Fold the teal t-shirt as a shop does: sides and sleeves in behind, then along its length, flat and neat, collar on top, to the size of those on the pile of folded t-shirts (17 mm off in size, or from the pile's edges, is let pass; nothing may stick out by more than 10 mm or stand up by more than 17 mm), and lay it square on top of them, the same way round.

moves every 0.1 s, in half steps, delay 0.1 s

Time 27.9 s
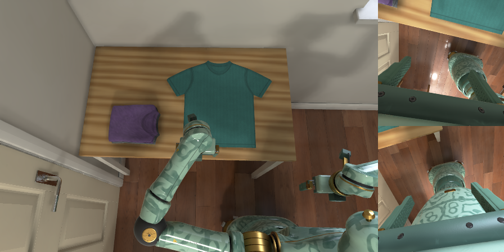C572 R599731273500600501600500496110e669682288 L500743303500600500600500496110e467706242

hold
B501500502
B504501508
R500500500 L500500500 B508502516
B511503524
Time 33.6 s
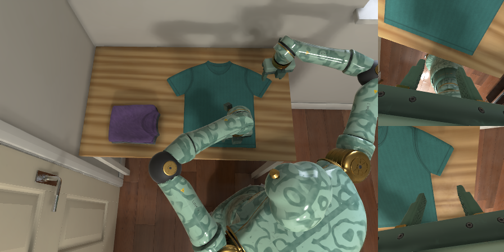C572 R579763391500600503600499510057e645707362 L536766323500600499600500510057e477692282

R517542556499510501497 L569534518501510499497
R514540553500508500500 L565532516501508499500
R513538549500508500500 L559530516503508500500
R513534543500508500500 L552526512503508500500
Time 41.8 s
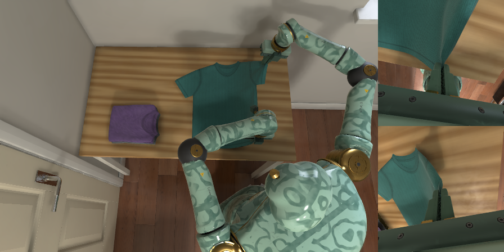C572 R573764410479598501598521497003e641713365 L558783327500600500600500497003e496710296

R497436494500500508500 L510448493499500493500
R496436493500500508500 L512446492499500493500
R496436493500500508500 L514444492500500492500
R496438493500500508500 L516444491499500490500
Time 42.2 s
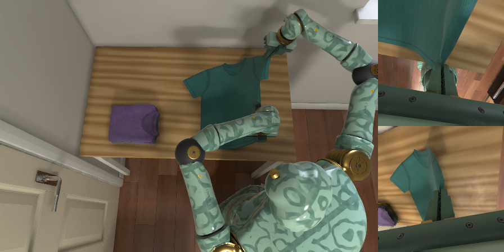C572 R572751409473596501596527497003e642708363 L560772326505600500600495498003e494704295

R499444493500500508500 L516450491499500490500
R499452493500500508500 L514454492500500492500
R497462494 L511462495499500493500
R499470496501500504500 L509472495500500494500
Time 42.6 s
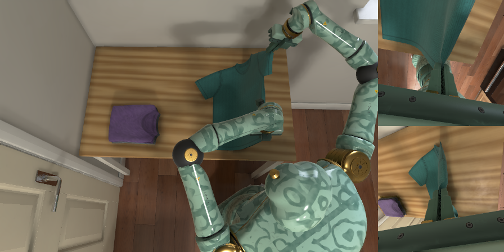C572 R572739407468595501595532498003e643705362 L563761324511599500599489498003e493699293

R500482497 L504484496
hold
hold
hold
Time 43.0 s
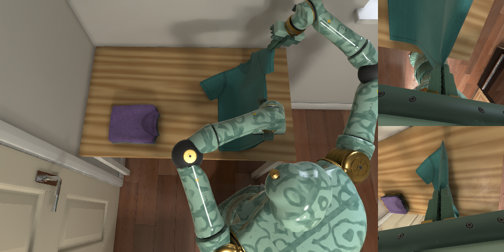C572 R571735407466594501594534498003e644704362 L564757324514599500599486498003e493697292

hold
hold
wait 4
R504484496500500503500 L506486497499500496500
R510470493501500507500 L513470493499500493500
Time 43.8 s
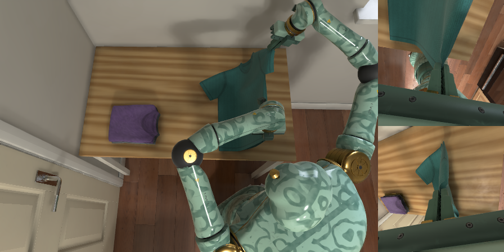C572 R571735407466594501594534498003e644704362 L564757324514599500599486498003e493697292

R516456491503500509500 L517456489500500492500
R519450491501502510500 L522450488500500489500e499490496
R520444489502502511500 L524446488499500487500
R522442488504502510500 L524442488499500487500
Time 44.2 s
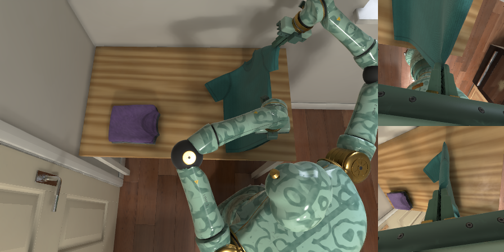C572 R574727405460592502592540498003e647702360 L568749322520598500598480498003e492694291

R523440487504500510500 L527440488499500487500
R526438487502500511500 L527440485499500487500
R524442488501502510500e520484484 L527444485499502487500
R524446488503502509500 L527446488500502486500
